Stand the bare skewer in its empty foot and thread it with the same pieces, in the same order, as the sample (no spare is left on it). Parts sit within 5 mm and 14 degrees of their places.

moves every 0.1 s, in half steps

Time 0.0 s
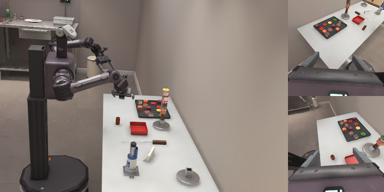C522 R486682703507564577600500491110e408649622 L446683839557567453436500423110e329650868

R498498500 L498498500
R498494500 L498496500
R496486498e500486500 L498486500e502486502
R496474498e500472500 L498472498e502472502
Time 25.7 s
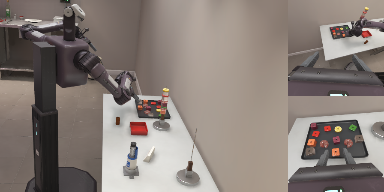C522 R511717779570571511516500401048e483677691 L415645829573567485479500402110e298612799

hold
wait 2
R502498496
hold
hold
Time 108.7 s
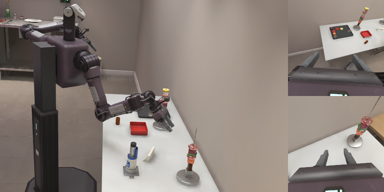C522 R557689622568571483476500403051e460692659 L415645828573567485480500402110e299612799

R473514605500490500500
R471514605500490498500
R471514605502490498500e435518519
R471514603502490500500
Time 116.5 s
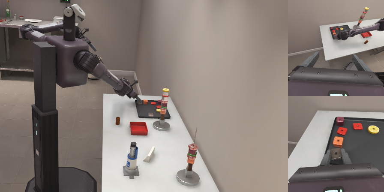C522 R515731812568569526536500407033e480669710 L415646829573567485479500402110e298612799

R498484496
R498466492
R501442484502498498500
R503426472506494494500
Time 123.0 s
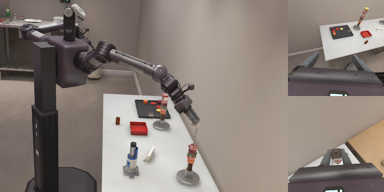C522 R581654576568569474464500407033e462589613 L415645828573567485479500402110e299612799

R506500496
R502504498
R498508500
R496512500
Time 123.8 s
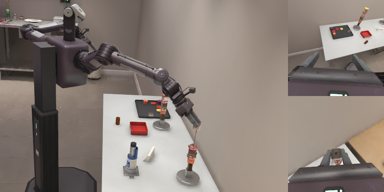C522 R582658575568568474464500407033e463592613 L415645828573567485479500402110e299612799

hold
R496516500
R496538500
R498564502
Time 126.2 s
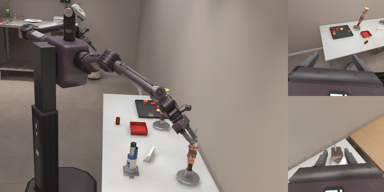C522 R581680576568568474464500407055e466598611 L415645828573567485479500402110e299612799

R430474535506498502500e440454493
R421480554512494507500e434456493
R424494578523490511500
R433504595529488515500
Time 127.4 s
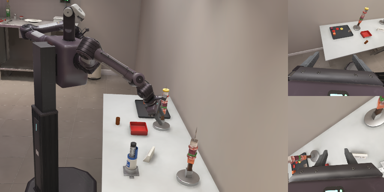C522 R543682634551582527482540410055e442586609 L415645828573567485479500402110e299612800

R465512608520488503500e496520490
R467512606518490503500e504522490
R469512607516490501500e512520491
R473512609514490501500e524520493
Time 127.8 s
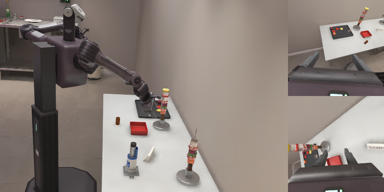C522 R535685658547578541489552415055e442590607 L415645828573567485479500402110e299612800

R475514607510490500500e532524494
R477514607510492498500
R481512607508492496500
R483512605506492494500
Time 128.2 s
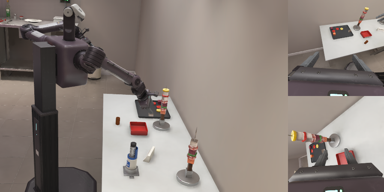C522 R531688683544574550495558419055e451596606 L415645828573567485479500402110e299612800

R485514605504492494500
R489514606502492494500
R493516606500492494500
R495516606500494492500
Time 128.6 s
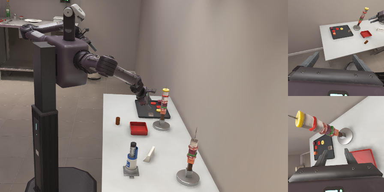C522 R529692706544572554502559420055e467607609 L415645828573567485479500402110e299612799

R497516606498494490500
R501516604495494490500
R503516604493494490500
R505518604491496488500
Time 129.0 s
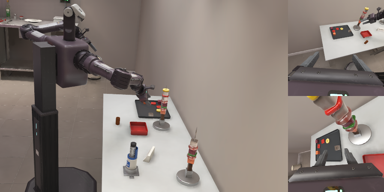C522 R529696730547570554510556418055e485626619 L415645828573567485480500402110e299612799

R509518605489496485500
R511518603487494485500e559574605
R513520601485494485500
R517520601483496485500
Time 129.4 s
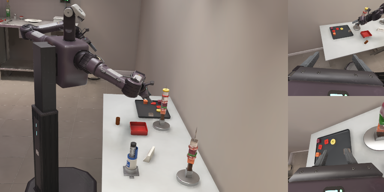C522 R532700750552570549518547414055e498643642 L415646828573567485479500402110e299612799

R521522599481496485500
R525524597477496485500
R527526595475496483500
R531528594475498483500
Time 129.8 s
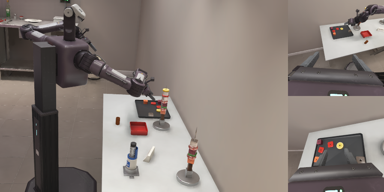C522 R537705773559571539525530408055e503651670 L415645829573567485480500402110e298612799

R538534588473498483500
R538536578473498483500
R537538562477498485500
R530534542485500489500
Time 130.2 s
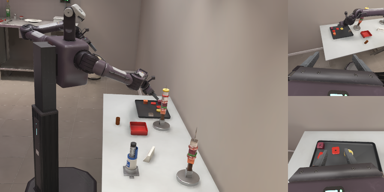C522 R545713792567569526529507405055e499651697 L415646829573567485480500402110e298612799

R519526517492500496500
R510516502
hold
hold
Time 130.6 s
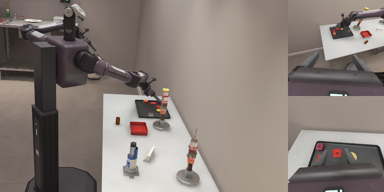C522 R549718796569569522530500405055e497651703 L415645828573567485479500402110e298612799

R500500496
hold
R500500496500500498500
R500502496
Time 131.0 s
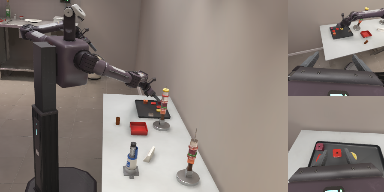C522 R549718796570568522530500405055e497651703 L415646829573567485479500402110e298612799

R508510498
R516524503
R520538505
R520546505
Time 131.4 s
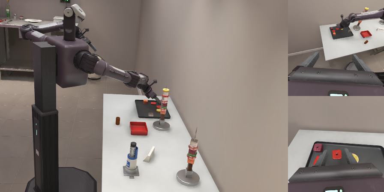C522 R552724797570568522530500405055e495652706 L415645829573567485479500402110e298612799

R514544501
R506536498
R500526498
R498518498
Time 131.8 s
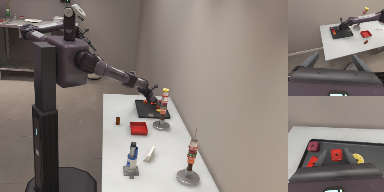C522 R554732798570568522530500404055e491655710 L415646829573567485479500402110e298612799

R498510496
hold
hold
hold
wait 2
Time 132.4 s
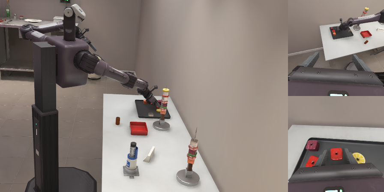C522 R554734798570568522530500405055e490655710 L415646829573567485479500402110e298612799

R500496494
hold
hold
hold
R498498498500500500497
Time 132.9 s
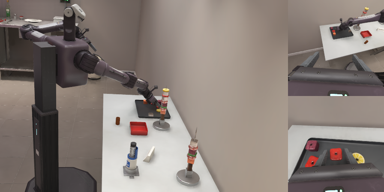C522 R554734797570568522530500405055e491655710 L415646829573567485479500402110e298612799

hold
hold
R500498496
R500498496500500500497
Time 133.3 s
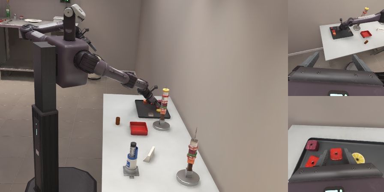C522 R554734797570568522530500405049e491655710 L415646829573567485479500402110e298612799

hold
R498498498500500500497
hold
R498498496502500500497
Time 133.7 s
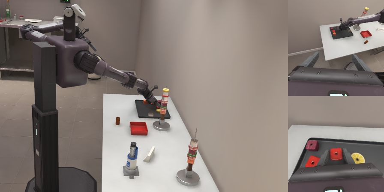C522 R554734798570568522530500405043e491655710 L415646829573567485479500402110e298612799

hold
R500498496500500500497
hold
R500498498500500500497
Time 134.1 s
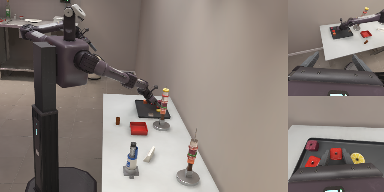C522 R554734797570568522530500405040e491655710 L415646829573567485479500402110e298612799

hold
hold
R498498496
hold
hold
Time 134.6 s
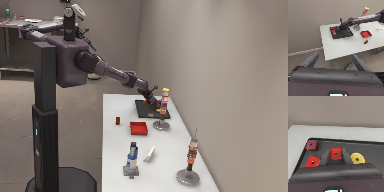C522 R554734797570568522530500405039e491655710 L415646829573567485479500402110e298612799

R498484496
R496464496502498500500
R492440496502496502500
R486422491504494504500
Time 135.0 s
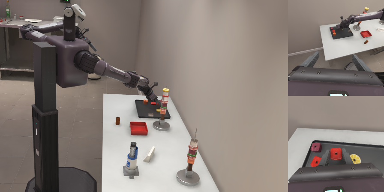C522 R553724797569569524532501405039e494653706 L415646829573567485479500402110e298612799

R479404487508490506500
R471396481508484508500
R467394474510482508500
R462400468511482511500
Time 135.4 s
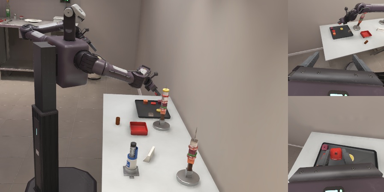C522 R547702793561570536542510410039e503647691 L415645829573567485479500402110e298612799

R460404460511482511500
R458408454511482511500
R459412444509482512500e512470426
R461416436509484512500
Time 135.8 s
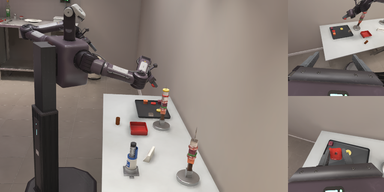C522 R538682782550571550553521418039e506641674 L415645829573567485479500402110e298612799

R466422428509486510500
R468430420507488510500
R470434412505490510500
R474438409504492510500
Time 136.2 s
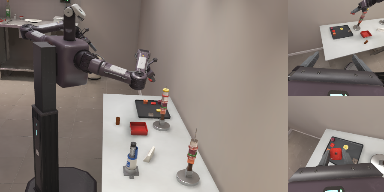C522 R531667765541571557558529424039e505635655 L415645829573567485479500402110e298612799

R481444405504496510500
R485450401504498508500
R487456395502500506500
R491460393500502506500
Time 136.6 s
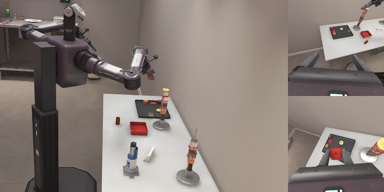C522 R528658746537572559557533425039e497628634 L415645829573567485479500402110e298612799

R497466392498504506500
R499470392498506504500
R503474390498508504500
R508476388496510502500e415466434
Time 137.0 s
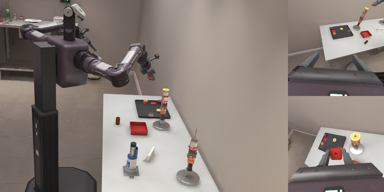C522 R529650719538574556552533421039e480619615 L415645828573567485479500402110e299612799

R510480386496512502500e413474444
R512482388496512502500
R516486389494514500500
R518490387494516498500
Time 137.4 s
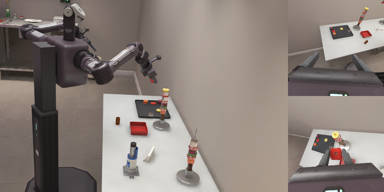C522 R532647694543576549543530415039e461614604 L415645828573567485479500402110e299612799

R520492387494516498500
R522492387492518498500e439492485
R526496387492520498500e450494492
R528498387492520498500e456494494
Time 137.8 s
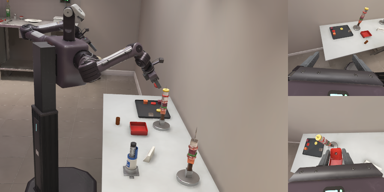C522 R537646669551577538531525408039e446612600 L415645828573567485479500402110e299612799

R528498387492520498500
R528500387490522496500
R530502387490524494500
R530504387490524496500
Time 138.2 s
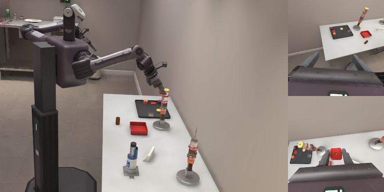C522 R544647645558578524516518403039e438609600 L415645828573567485479500402110e299612800

R532506387490524496500e488496499
R533506390490524494500
R535508390490524494500
R537510390490526494500
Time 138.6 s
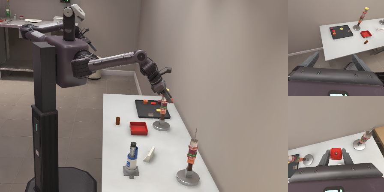C522 R552648620564576507499511401039e436608600 L415645828573567485479500402110e299612800

R537510390490528492500
R539512392490528492500
R541514394490526492500e524504501
R543516396488526491500e532508502
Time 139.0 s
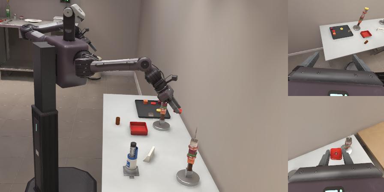C522 R560651599568573491481505402039e439607601 L415645828573567485479500402110e299612800

R543516404490526492500e536510502
R540518418492522492500
R531516443494516494500
R519510471496508498500
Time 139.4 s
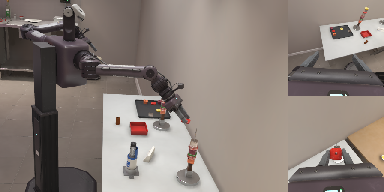C522 R570656580568569475465500406039e447609601 L415645828573567485479500402110e299612800

R508502490
R500498498498502498500
hold
hold
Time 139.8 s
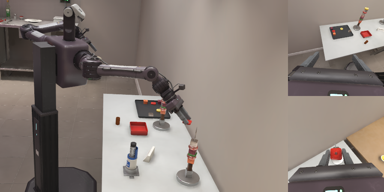C522 R570656579568568474464500407039e448609601 L415645828573567485479500402110e299612799

R498498502
hold
R498498504
R496498506
hold
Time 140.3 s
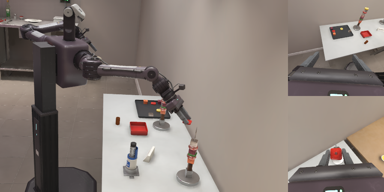C522 R571656580568568474464500407039e448609601 L415645828573567485479500402110e299612800

hold
hold
R510498495
R523498489
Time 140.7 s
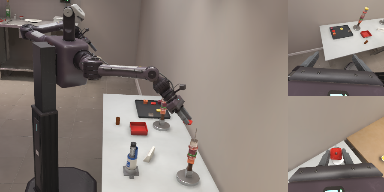C522 R571656579568568474464500407039e449609602 L415645828573567485479500402110e299612800

R533500488
R537500486
R533500488
R525500489
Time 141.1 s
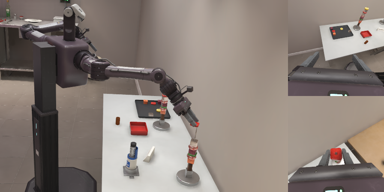C522 R580657577568568474464500407039e458610604 L415645828573567485479500402110e299612800

R514498493
R506498496
R500502498
R498508500
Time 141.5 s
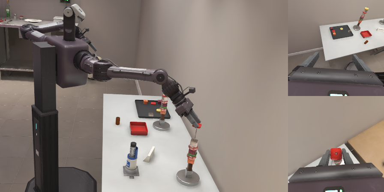C522 R582658575568568474464500407039e461611605 L415645828573567485479500402110e299612799

R498512502
R496514502
R496508500
hold
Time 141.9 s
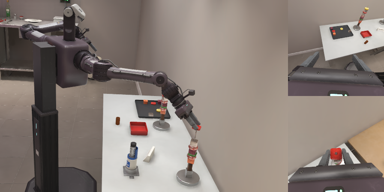C522 R582661575568568474464500407039e460611605 L415645828573567485479500402110e299612799

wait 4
R496496500
hold
hold
hold
R496512500
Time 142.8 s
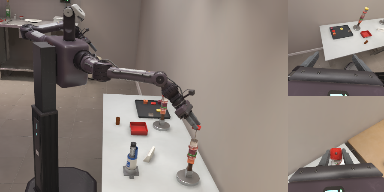C522 R582661575568568474464500407039e460611605 L415645828573567485479500402110e299612799

R496530500
R498546500
R498556500
R498552502
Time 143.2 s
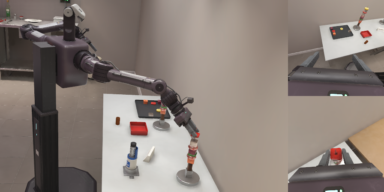C522 R582672575568568474464500407039e461612605 L415645828573567485479500402110e299612799

R496538502e504516498
R496522500e500510500
R496510500e504504500
hold
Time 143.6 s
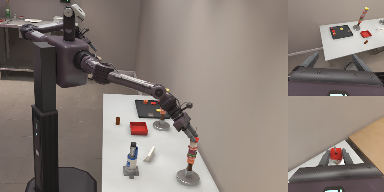C522 R582677575568568474464500407039e461614605 L415645828573567485479500402110e299612799

hold
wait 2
R498498500500500500509
hold
hold
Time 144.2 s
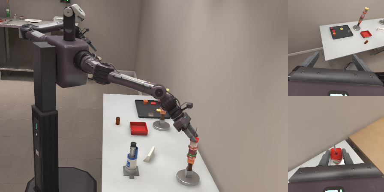C522 R582677575568568474464500407042e461614605 L415645828573567485479500402110e299612799

hold
hold
hold
R488494503
R471488511
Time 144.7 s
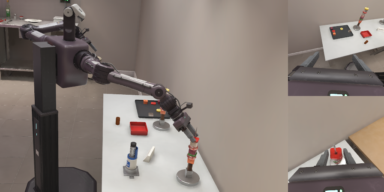C522 R581677576568568474464500407048e461614604 L415645828573567485479500402110e299612799

R451480520502498500500
R434472533504498500500
R431472555510496502500
R440476581520490505500
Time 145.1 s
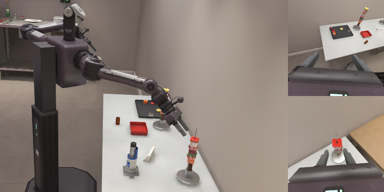C522 R569672583568570477466503406048e448609601 L415645828573567485479500402110e299612799

R449484600526488505500e452504492
R457488606528488507500
R459492608528486507500
R459494608526486505500
